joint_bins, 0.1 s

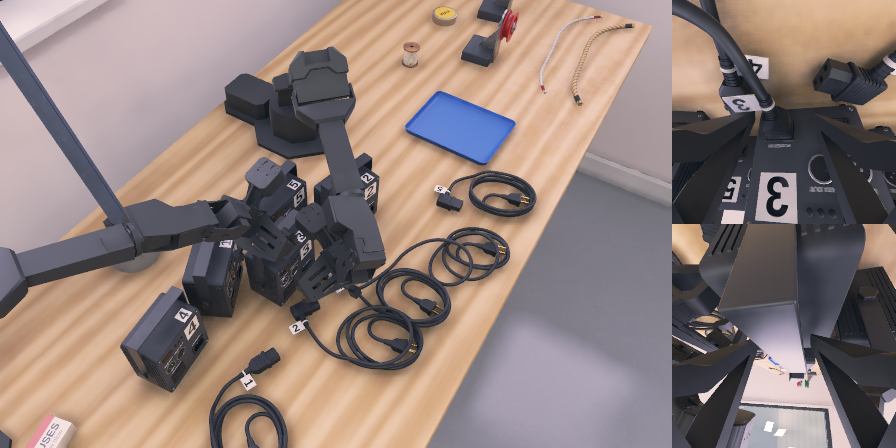R joints 67 30 75 10 34 -21, 287 113 130, 17 65 -74, -98 17 -7, 48. L joints 43 45 61 17 103 -151, 345 125 41, -55 12 -83, -22 -98 0, 52. Camera 700 -362 928, -34 53 -78, 84 54 0

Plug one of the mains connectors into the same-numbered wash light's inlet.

126 120 135 131 131 135 185 127 128 126 128 130 128 212
